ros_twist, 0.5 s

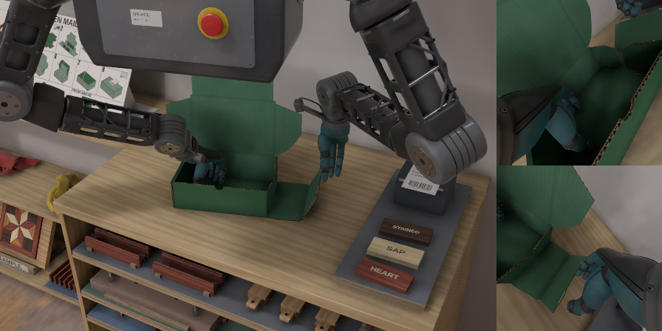R 303 -179 95, -41 -3 -91, 91 9 -41, 51, tips 15 13 124, 23 78 125, 4 80 125, -12 81 121. L 294 108 17, 0 0 -100, -94 34 0, 62, tips 14 -6 124, 20 -84 125, 4 -83 124, -12 -87 122. Base. Camera -904 -357 897, 81 24 -54, 28 -96 -2

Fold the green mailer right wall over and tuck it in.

right_twist: {linear: {x: 0.000, y: -0.101, z: -0.038}, angular: {x: 0.12, y: -0.19, z: 0.11}}
right_gripper: {position: 0.063}
right_thumb: {thumb_x: 0.000, thumb_y: -0.009, thumb_z: 0.000}
right_index: {index_x: -0.006, index_y: 0.005, index_z: 0.000}
right_middle: {middle_x: 0.000, middle_y: 0.010, middle_z: 0.000}
right_ring: {ring_x: 0.000, ring_y: 0.010, ring_z: 0.000}
left_twist: {linear: {x: 0.000, y: 0.000, z: 0.000}, angular: {x: 0.00, y: 0.00, z: 0.00}}
left_gripper: {position: 0.062}
left_thumb: {thumb_x: 0.000, thumb_y: 0.000, thumb_z: 0.000}
left_index: {index_x: 0.000, index_y: 0.000, index_z: 0.000}
left_middle: {middle_x: 0.000, middle_y: 0.000, middle_z: 0.000}
left_ring: {ring_x: 0.000, ring_y: 0.000, ring_z: 0.000}
cmd_vel: {linear: {x: 0.000, y: 0.000}, angular: {z: 0.000}}
